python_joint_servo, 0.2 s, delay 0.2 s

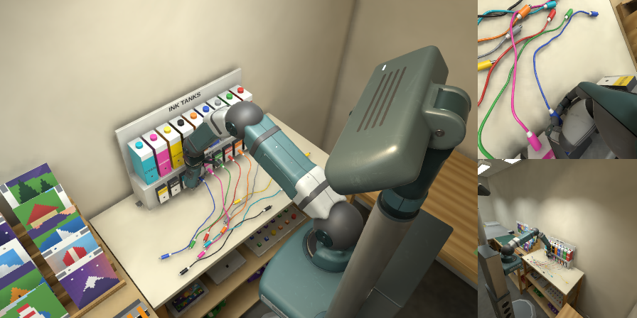R joints 4 63 81 26 -101, 642 -73 40, 21 -61 -77, 0 79 -62, 1, tips 20 34 107, 19 54 110, 6 46 62. Torso joints 788. Base. Camera -111 531 1197, 46 -50 -74, -73 -68 1
arm.servo_j([0.064, 1.105, 1.420, 0.448, -1.764])
arm.gripper.move(0.001)
arm.move_thumb(0.020, 0.034, 0.107)
arm.move_index(0.019, 0.054, 0.110)
arm.move_middle(0.006, 0.046, 0.062)
torso.move(0.788)
base.move(0.000, 0.000, 0.000)

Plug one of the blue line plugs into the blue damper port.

arm.servo_j([0.061, 1.105, 1.418, 0.443, -1.762])
arm.gripper.move(0.000)
arm.move_thumb(0.019, 0.047, 0.100)
arm.move_index(0.022, 0.037, 0.099)
